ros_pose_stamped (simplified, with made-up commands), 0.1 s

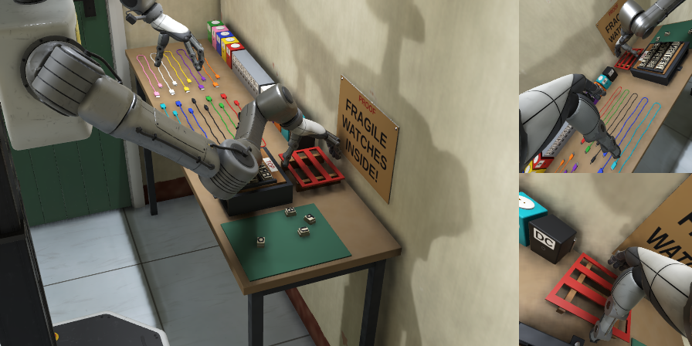R 704 31 52, 0 0 -100, 100 0 0, 104, tips 7 -22 127, 25 125 127, 6 125 128, -11 126 124. L 424 359 238, 0 0 -100, -91 42 0, 104, tips 9 10 133, 25 -112 135, 6 -113 135, -11 -113 131. Base. Camera 37 -1388 1048, 29 78 -56, 94 -34 0
right_pose: {position: {x: 0.7038, y: 0.0309, z: 0.0524}, orientation: {x: -0.707, y: -0.707, z: -0.001, w: 0.000}}
right_gripper: {position: 0.1037}
right_thumb: {thumb_x: 0.0073, thumb_y: -0.0224, thumb_z: 0.1267}
right_index: {index_x: 0.0246, index_y: 0.1253, index_z: 0.1275}
right_middle: {middle_x: 0.0061, middle_y: 0.1251, middle_z: 0.1277}
right_ring: {ring_x: -0.0114, ring_y: 0.1259, ring_z: 0.1240}
left_pose: {position: {x: 0.4242, y: 0.3592, z: 0.2380}, orientation: {x: 0.539, y: -0.842, z: 0.001, w: 0.000}}
left_gripper: {position: 0.1037}
left_thumb: {thumb_x: 0.0088, thumb_y: 0.0099, thumb_z: 0.1331}
left_index: {index_x: 0.0249, index_y: -0.1125, index_z: 0.1348}
left_middle: {middle_x: 0.0065, middle_y: -0.1126, middle_z: 0.1353}
left_ring: {ring_x: -0.0114, ring_y: -0.1132, ring_z: 0.1313}
base: {forward: 0.0000, left: 0.0000, turn_left: 0.000}

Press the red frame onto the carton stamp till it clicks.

right_pose: {position: {x: 0.7072, y: 0.0325, z: 0.0350}, orientation: {x: -0.707, y: -0.707, z: -0.001, w: 0.000}}
right_thumb: {thumb_x: 0.0071, thumb_y: -0.0229, thumb_z: 0.1265}
right_index: {index_x: 0.0250, index_y: 0.1249, index_z: 0.1274}
right_middle: {middle_x: 0.0060, middle_y: 0.1251, middle_z: 0.1276}
right_ring: {ring_x: -0.0115, ring_y: 0.1259, ring_z: 0.1240}
left_pose: {position: {x: 0.4247, y: 0.3596, z: 0.2377}, orientation: {x: 0.539, y: -0.842, z: 0.001, w: 0.000}}
base: {forward: 0.0002, left: 0.0002, turn_left: 0.000}
